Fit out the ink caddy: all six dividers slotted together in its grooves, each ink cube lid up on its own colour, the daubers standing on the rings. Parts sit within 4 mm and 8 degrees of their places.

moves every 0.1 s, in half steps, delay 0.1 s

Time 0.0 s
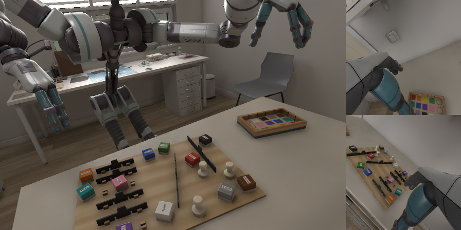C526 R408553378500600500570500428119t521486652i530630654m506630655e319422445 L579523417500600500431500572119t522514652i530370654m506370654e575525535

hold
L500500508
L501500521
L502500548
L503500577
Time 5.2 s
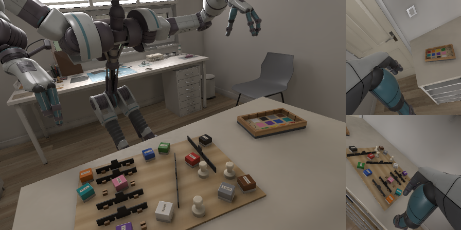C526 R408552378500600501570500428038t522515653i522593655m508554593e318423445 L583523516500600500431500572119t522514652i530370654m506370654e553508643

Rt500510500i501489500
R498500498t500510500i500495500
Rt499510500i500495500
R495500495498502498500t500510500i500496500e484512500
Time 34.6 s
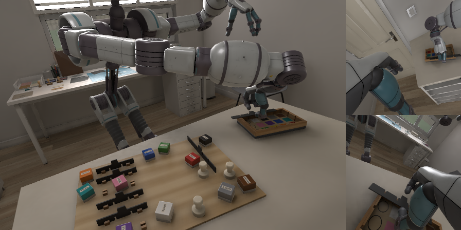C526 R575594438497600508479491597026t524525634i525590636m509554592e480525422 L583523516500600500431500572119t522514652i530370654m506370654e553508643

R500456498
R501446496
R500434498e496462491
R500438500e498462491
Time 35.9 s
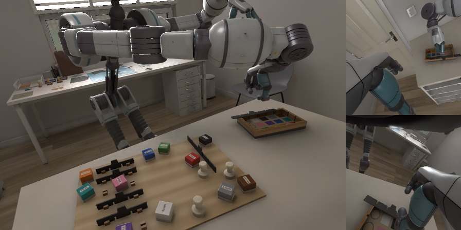C526 R575576437497600508479492597027t524525634i524591637m509554592e478515419 L583523516500600500431500572119t522514652i530370654m506370654e553508643

Rt502477519i497529517
Rt498468514i498532510
Rt499473505i500518503
Rt497484499i501507499
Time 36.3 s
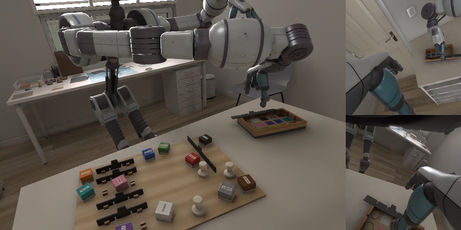C526 R575576437497600508479492597078t523492653i521627653m509554592e478515419 L583523516500600500431500572119t522514652i530370654m506370654e553508643

Ri500502499
hold
hold
hold
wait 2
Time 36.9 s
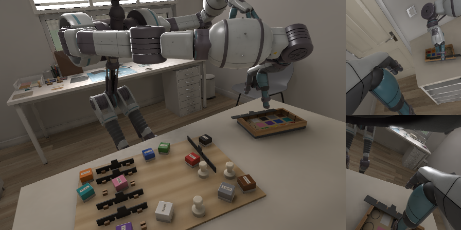C526 R575576437497600508479492597082t522486652i521624654m509554592e478515419 L583523516500600500431500572119t522514652i530370654m506370654e553508643

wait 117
R500500500500504500500t499506501i500499500
R500500502498510500500t499510501i500495500
R498500502496518501500t500512501i500493500
R498500502492526500500t500511501i500494499
R497502503492534498500t500510500
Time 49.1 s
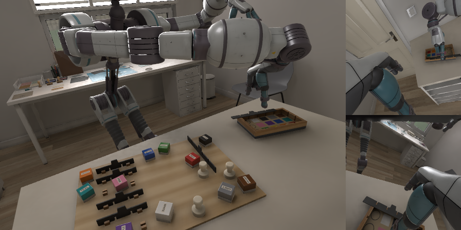C526 R575576437497600506485494599069t521496653i521617656m509554592e476514416 L583523516500600500431500572119t522514652i530370654m506370654e553508643

R497502503493538496500t500511500i500495499e450482448
R495502503493538496500t500511500i500493500
R497500503491538496500t500511500i500490500
R497502505493538496500t500511500i500489500
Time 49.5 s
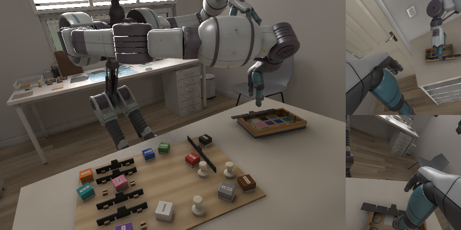C526 R575576438498600500510501600052t521509653i522609655m509554593e467511407 L583522516500600500431500572119t522514652i530370654m506370654e553507643

R497500505493538494500t500510500i500490500e457474462
R497502503493538494500t500509500i500490500
R497500503492538492500t500509500i500490500
R497500505492538492500t500509500i501490500
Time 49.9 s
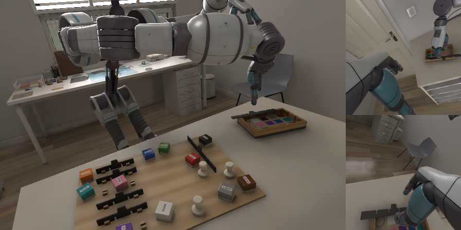C526 R574577438499600493536507593033t521522653i522596655m509554593e459506400 L583523516500600500431500572119t522514652i530370654m506370654e553508643

R497500503492538492500t500508500e468454480
R497502505492538492500t500503500i501494500
R497500503492536490500t500503500
R497500505494536490500t500502499i500495499m500500499e482438498
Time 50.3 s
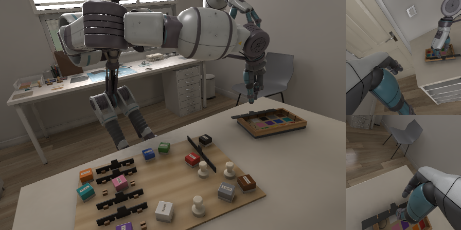C526 R574577439501599486560510579019t521531653i523586655m509554592e454497396 L583523516500600500431500572119t522514652i530370654m506370654e553508643

R497500505494536490500t500501500i500499500m500500501
R497500505492536490500t500501500m500500501
R497502505492536490500e500428520
R497500505492536488500e501438521
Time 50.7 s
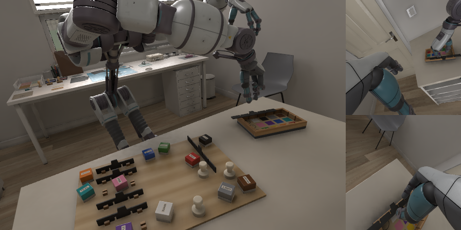C526 R574577440503598481579510561016t521532653i523583655m509554593e452484398 L583523516500600500431500572119t522514652i530370654m506370654e553508643

R496502507492536488500e501460515
R494504507492536488500e500478508
R497504505492536488500e500506498
R497502505492536488500e498526489
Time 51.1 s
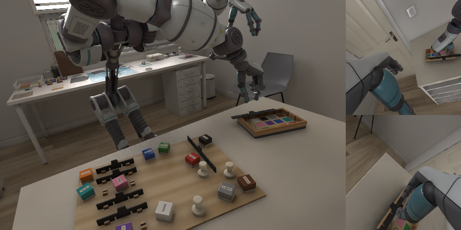C526 R573578440504597474592506538015t521533653i523584655m509554593e452475401 L583522516500600500431500572119t522514652i530370654m506370654e553508643

R499504504493538486500e498544483
R499504504493538486500e503550486
R499504506491536486500
R499504506491536484500
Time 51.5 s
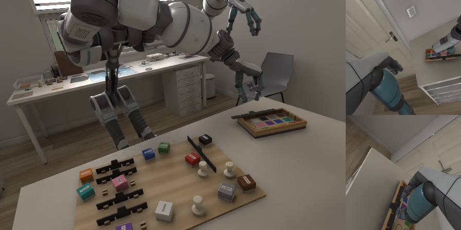C526 R572578441506595469599498513015t521533653i523584655m509554593e452482398 L583522516500600500431500572119t522514652i530370654m506370654e553507643

R499502506491536484500
R497504505493536484500
R497504505493536484500
R497506503491536484500e532516522
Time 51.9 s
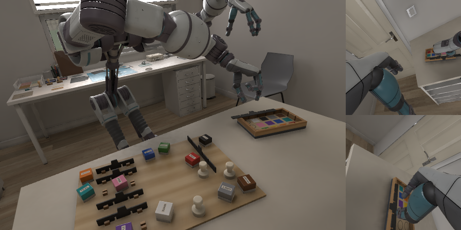C526 R572579442508592462598485485015t521533653i523584655m509554593e456489400 L583522516500600500431500572119t522514652i530370654m506370654e553508643

R499504504492534482500
R499504506492534482500
R496506507492534482500e539522529
R497504505492536482500e540522532
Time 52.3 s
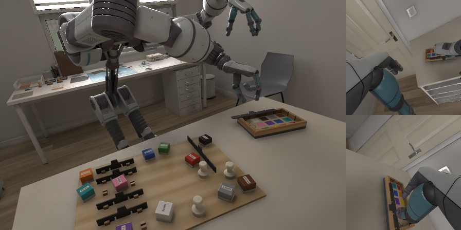C526 R572579442510589456589472464015t521533653i523584655m509554593e463493404 L583523516500600500431500572119t522514652i530370654m506370654e553508643

R497504503492536482500
R497506503494534482500
R497504503494534480500e536524533
R497506503492534480500
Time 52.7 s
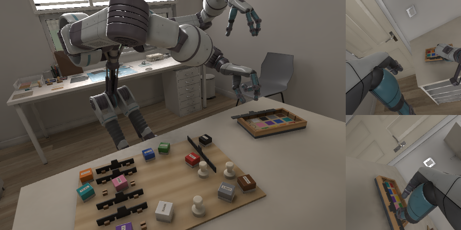C526 R571579443512586450573459446015t521533653i523584655m509554593e470498410 L583523516500600500431500572119t522514652i530370654m506370654e553508643

R497506505492534480500
R497508505492532480500
R497506503495532478500e528556529
R497506503495532476500e521572523
